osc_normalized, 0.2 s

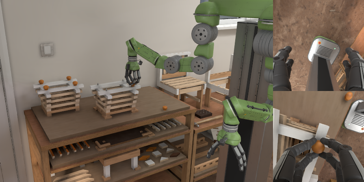R 286 -617 227, 0 0 -100, -32 95 0, 7, tips 20 -11 145, 18 12 146, -18 7 144, -18 -6 145. L 265 190 89, 0 0 -100, 34 -94 0, 126, tips 18 74 147, 18 -74 147, -18 -74 147, -18 74 147. Base. Camera 1137 893 770, -48 -82 -33, -86 50 1

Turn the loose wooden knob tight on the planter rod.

[0.004, -0.004, -0.001, 0.002, -0.002, -0.648, 1.00, 0.000, 0.000, 0.000, 0.000, 0.000, 0.000, 0.000, 0.000, 0.000, 0.000, 0.000, 0.000, 0.000, -0.002, 0.000, 0.000, 0.000, 0.000, -1.00, 0.000, 0.000, 0.000, 0.000, 0.000, 0.000, 0.000, 0.000, 0.000, 0.000, 0.000, 0.000, 0.000, 0.000, 0.000]
